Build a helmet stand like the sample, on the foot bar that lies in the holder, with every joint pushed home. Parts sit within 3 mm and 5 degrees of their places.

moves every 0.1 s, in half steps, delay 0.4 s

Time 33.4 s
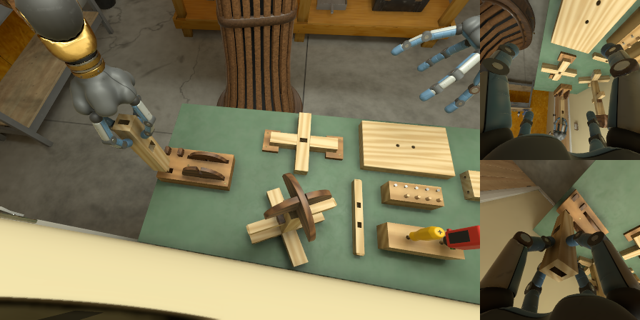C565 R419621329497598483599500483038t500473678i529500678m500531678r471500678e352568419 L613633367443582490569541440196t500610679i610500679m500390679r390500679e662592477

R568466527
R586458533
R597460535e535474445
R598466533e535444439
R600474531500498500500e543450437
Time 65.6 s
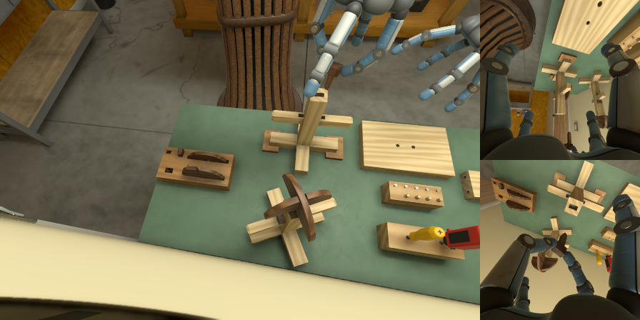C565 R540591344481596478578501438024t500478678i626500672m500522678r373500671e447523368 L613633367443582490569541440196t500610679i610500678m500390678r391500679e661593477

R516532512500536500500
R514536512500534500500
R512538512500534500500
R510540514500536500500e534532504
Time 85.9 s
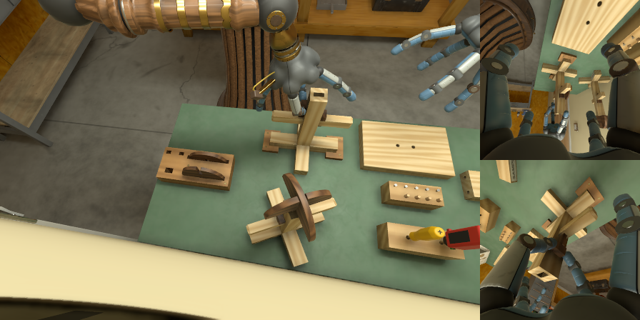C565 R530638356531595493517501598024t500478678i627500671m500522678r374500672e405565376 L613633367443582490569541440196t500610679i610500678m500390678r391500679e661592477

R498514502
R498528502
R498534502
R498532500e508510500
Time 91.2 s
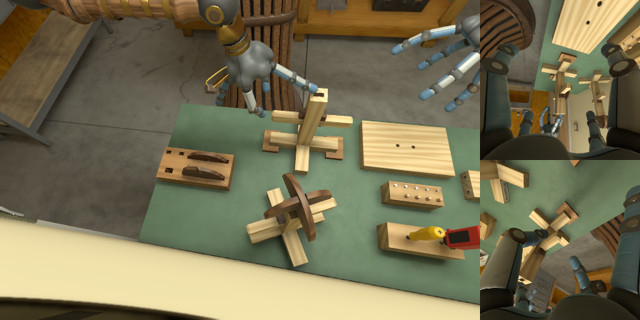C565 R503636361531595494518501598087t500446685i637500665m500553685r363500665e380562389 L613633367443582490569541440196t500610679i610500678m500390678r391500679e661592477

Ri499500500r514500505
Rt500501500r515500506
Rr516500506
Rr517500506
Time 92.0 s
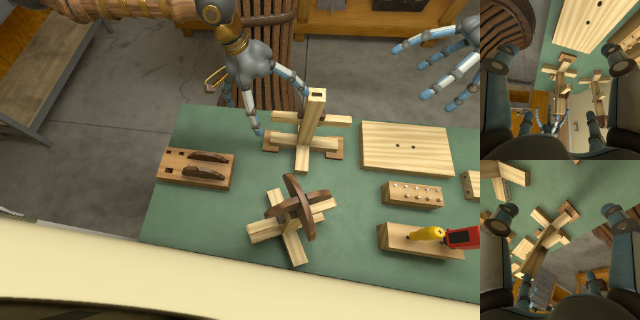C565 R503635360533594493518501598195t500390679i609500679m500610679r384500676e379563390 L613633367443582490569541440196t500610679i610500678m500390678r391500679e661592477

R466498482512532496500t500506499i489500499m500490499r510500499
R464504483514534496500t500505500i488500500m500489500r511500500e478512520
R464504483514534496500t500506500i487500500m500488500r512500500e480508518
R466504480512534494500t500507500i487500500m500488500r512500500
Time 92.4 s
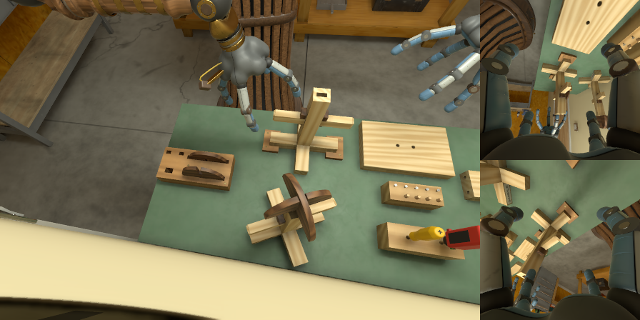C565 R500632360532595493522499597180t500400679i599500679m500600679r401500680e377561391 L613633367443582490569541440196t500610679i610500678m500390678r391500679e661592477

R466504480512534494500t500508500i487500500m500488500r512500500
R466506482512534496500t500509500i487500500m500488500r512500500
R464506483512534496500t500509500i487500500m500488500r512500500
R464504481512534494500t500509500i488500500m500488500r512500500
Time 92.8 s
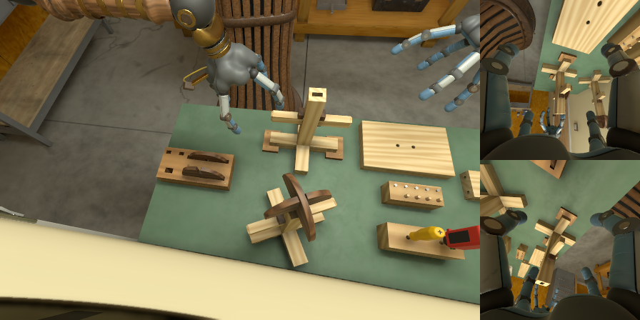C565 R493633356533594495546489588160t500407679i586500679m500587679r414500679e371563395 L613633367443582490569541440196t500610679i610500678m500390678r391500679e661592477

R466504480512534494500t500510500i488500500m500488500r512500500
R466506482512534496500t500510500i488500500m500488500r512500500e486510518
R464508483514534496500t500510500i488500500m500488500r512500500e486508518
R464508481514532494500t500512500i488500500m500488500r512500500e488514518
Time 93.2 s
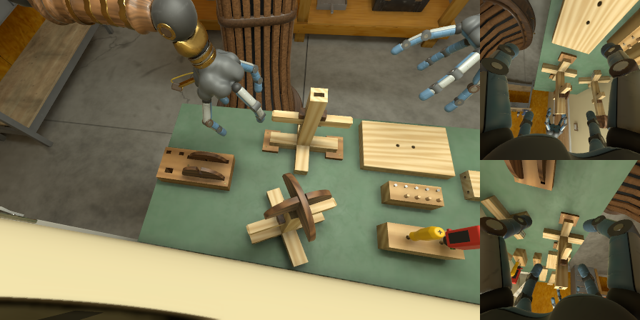C565 R486634351536593495567479571135t500418679i570500679m500573679r428500679e367567401 L613633367443582490569541440196t500610679i610500678m500390678r391500679e661592477

R464510481512534494500t500512500i488500500m500488500r512500500e490516518
R464510483514534496500t500512500i489500500m500488500r512500500
R464510483514534496500t500512500i488500500m500488500r512500500
R464510481514534494500t500512500i488500500m500488500r512500500
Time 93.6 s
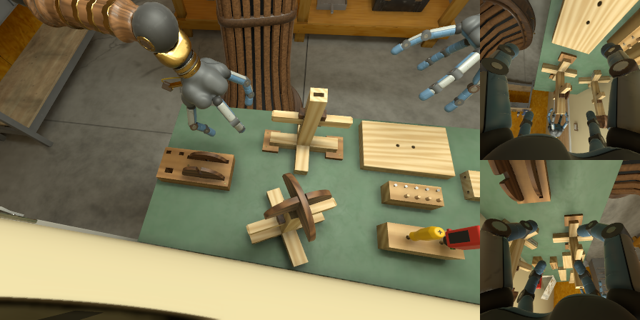C565 R479635347538592494582469549109t500430679i556500679m500559679r442500679e363570406 L613633367443582490569541440196t500610679i610500678m500390678r391500679e661592477

R466510480514532494500t500512500i488500500m500488500r513500500
R464510481514532496500t500512500i495500500m500488500r511500500
R464512481514534496500t500512500i495500500m500494500r506500500
R464514481514534494500t500512500i496500500m500495500r504500500e496510512
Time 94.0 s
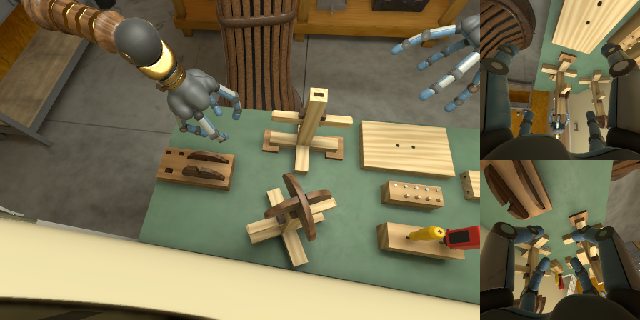C565 R471638342540591494590462523080t500445679i543500679m500545679r456500679e360574411 L613633367443582490569541440196t500610679i610500678m500390678r391500679e661592477

R464514481514532494500t500501499i497500499m500496499r504500499
R464514479516532496500t500502498i492500497m500492497r507500497
R464516481516534496500t500504500i499500500m500499500r500500499
R464516481514534494500t500504500i498500499m500497499r502500499
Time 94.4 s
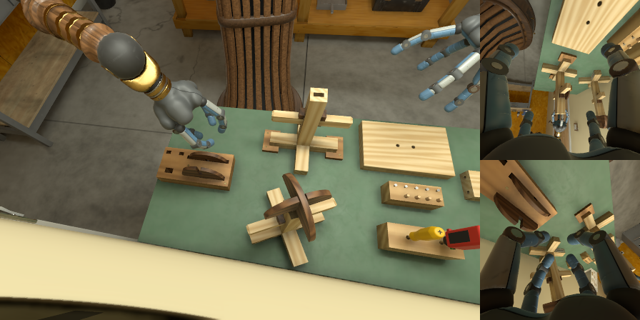C565 R464640337542590494590457495052t500460679i533500679m500532679r469500679e359577415 L613633367443582490569541440196t500610679i610500678m500390678r391500679e661592477

R464516481514532494500t500504500i498500499m500497499r503500499
R464516481516532494500t500501501i502500501m500502501r498500501
R464514481516532494500t500501500i500500501m500501500r499500500e500506504
R464514479516534496500t500503499i497500499m500498499r502500499
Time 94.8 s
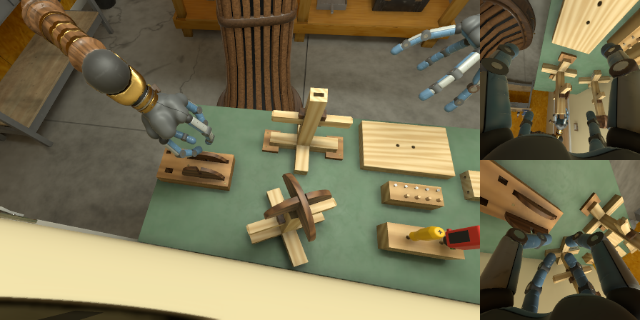C565 R456644332544589493584456468041t500466678i527500677m500526678r474500677e358580418 L613633367443582490569541440196t500610679i610500678m500390678r391500679e661592477

R466518480514532496500t500501500i502500501m500503501r497500501
R468522482514532494500
R476526488512528496500
R486532496510520498500
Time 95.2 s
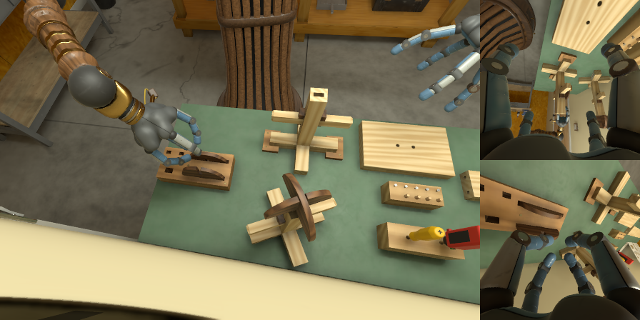C565 R448648328547588493570457443038t500469679i528500678m500527678r473500678e358583420 L613633367443582490569541440196t500610679i610500678m500390678r391500679e661592477

R494530500506512498500
hold
hold
hold
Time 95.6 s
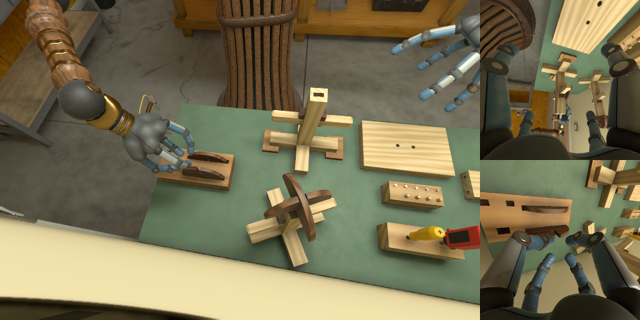C565 R442652323549587491553463424039t500470679i529500679m500529679r471500678e358586422 L613633367443582490569541440196t500610679i610500678m500390678r391500679e661592477

hold
hold
hold
R502498502
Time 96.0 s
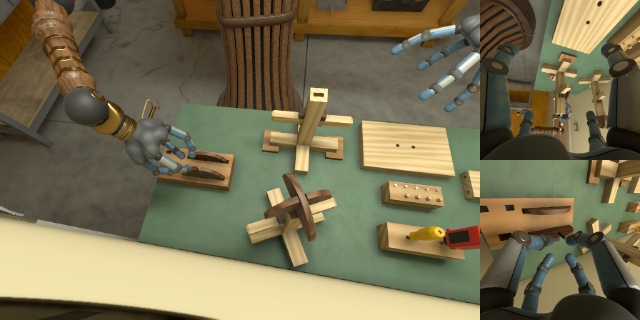C565 R441656323549587491548464420040t500470679i530500679m500530679r470500679e359588422 L613633367443582490569541440196t500610679i610500678m500390678r391500679e661592477

Re502494492
hold
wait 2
R498522502
R498546502
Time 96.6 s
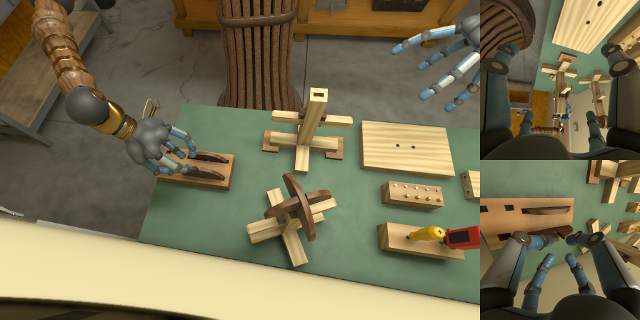C565 R442656323549587491548464420040t500470679i530500679m500530679r470500679e359588422 L613633367443582490569541440196t500610679i610500678m500390678r391500679e661592477

R500558502
R500558502500502500500e516524500
R500552502e514518498
R498540502
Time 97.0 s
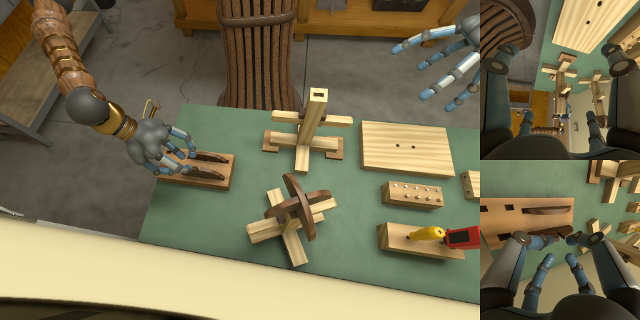C565 R442658323549587491548464420040t500470679i530500679m500530679r470500679e359588422 L613633367443582490569541440196t500610679i610500678m500390678r391500679e661592477

R498524504
hold
hold
hold
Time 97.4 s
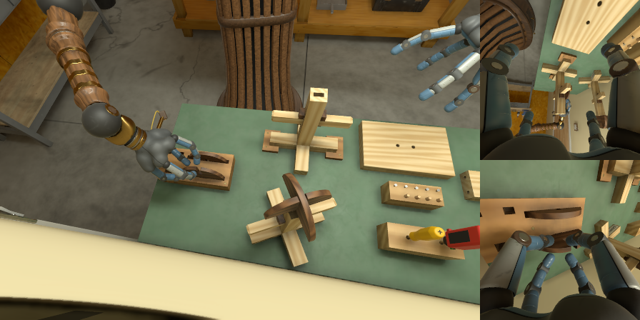C565 R442671323549587491548464420040t500470679i530500679m500530679r470500679e362594423 L613633367443582490569541440196t500610679i610500678m500390678r391500679e661592477

Rt500503500i497500500m500497500r502500500
Rt500505500i495500500m500495500r504500500
Ri495500500m500495500r505500500
Rt500505500i495500500m500494500r505500500
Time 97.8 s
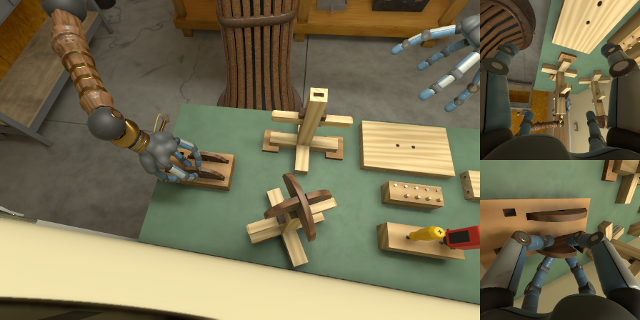C565 R442674323549587491548464420040t500470679i530500679m500530679r470500679e363596423 L613633367443582490569541440196t500610679i610500678m500390678r391500679e661592477

Rt500505500i495500500m500494500r505500500
Rt500505500i495500500m500494500r505500500
Rt500505500i494500500m500494500r505500500
Rt500505500i494500500m500494500r505500500
Rt500499500i499500499m501499499r502500500
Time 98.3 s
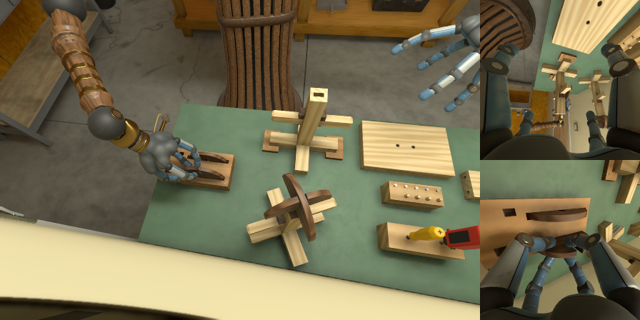C565 R442674323549587491548464420030t500475679i525500679m500525679r475500679e363595423 L613633367443582490569541440196t500610679i610500678m500390678r391500679e661592477

Rt500503498i494500497m501493496r506499497
Rt500507495i489501493m501487492r511499493
Rt500511494i485502491m501484491r514499491
R500496502r513498493
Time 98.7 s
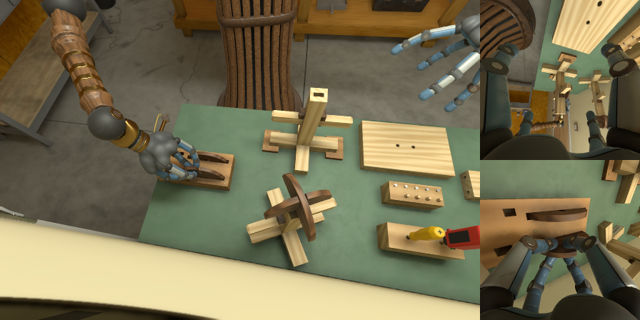C565 R442674323549587491548464420020t500480679i520500680m499520680r479501679e363595423 L613633367443582490569541440196t500610679i610500678m500390678r391500679e661592477

R498482502i488503494m504488494r510496495
R498466502i489504495r510495495
R498454502m505489494r510494495
R498448502i490505495m506489494e490476492
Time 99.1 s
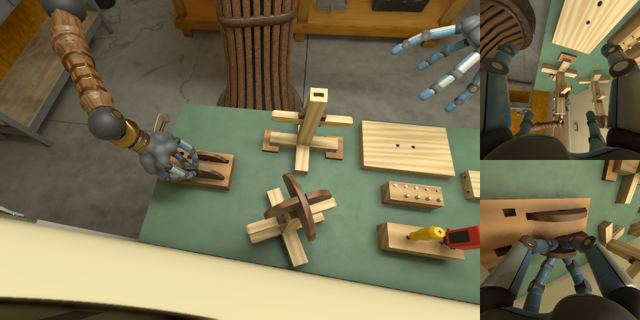C565 R442674323549587491548464420015t500482678i517498678m498516678r482502677e363595423 L613633367443582490569541440196t500610679i610500678m500390678r391500679e661592477

R500452502e490476492
R500462502i489506494r510493495e494482492
R498480502
hold
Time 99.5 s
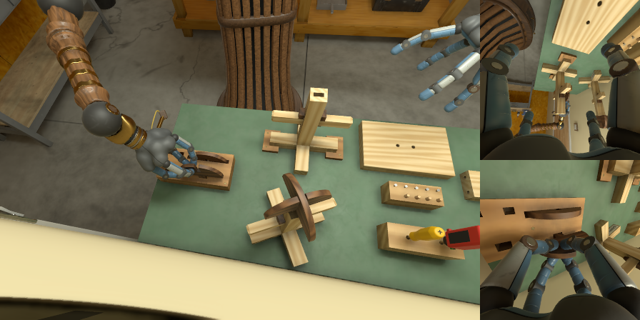C565 R442668323549587490548464420014t500482678i516498678m497516678r483503677e362593423 L613633367443582490569541440196t500610679i610500678m500390678r391500679e661592477

Ri489507494m507489494r510492495
R500498502
R504496504
R518484510m508489493r510491494
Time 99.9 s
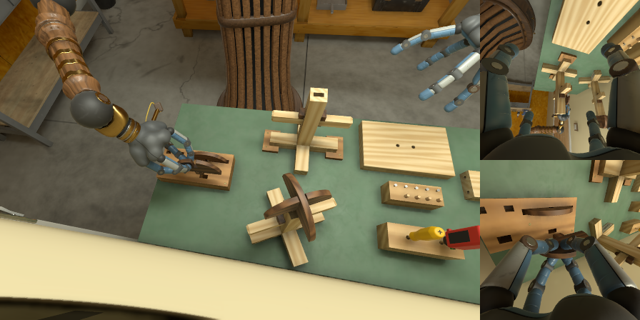C565 R442660323549587490548464420014t500482678i516498678m497516678r483502677e360589422 L613633367443582490569541440196t500610679i610500678m500390678r391500679e661592477

R536470517
R558454523498500500500
R574444529i489508493m509489494r510490494e504482480
R582438531e508478472
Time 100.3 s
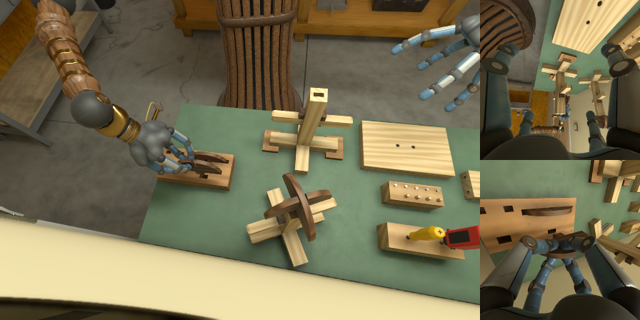C565 R443659323549587491548464420014t500482678i516498678m497516678r483502677e360589422 L613633367443582490569541440196t500610679i610500678m500390678r391500679e661592477

R582438531500500498500e512480470
R580436533e514482468
R578434533t499509495i489509494m509489494r510490495e517480464
R578434533e521478460
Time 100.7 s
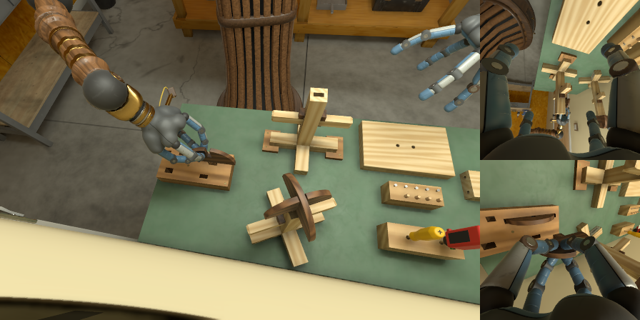C565 R456649328549587490548464420014t500482678i516498677m497516677r483502677e360587420 L613633367443582490569541440196t500610679i610500678m500390678r391500679e661592477

R578432531e525476456
R578430531e529474454
R578432533e533472452
R578434533e537470449
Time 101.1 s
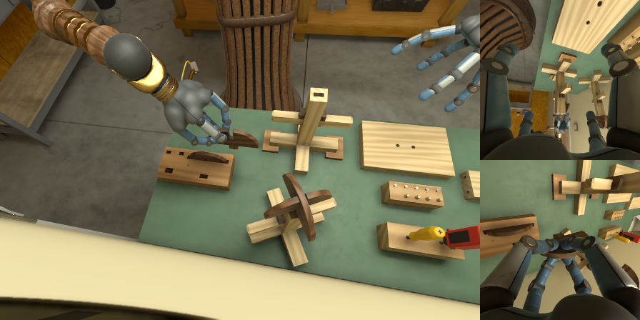C565 R474635335549587490547464420014t500482678i517498677m498516678r483502677e362582413 L613633367443582490569541440196t500610679i610500678m500390678r391500679e661592477

R581438535e543476449
R582442533500500498500e551474447
R587448535502500498500e557472445
R589452537e565472445
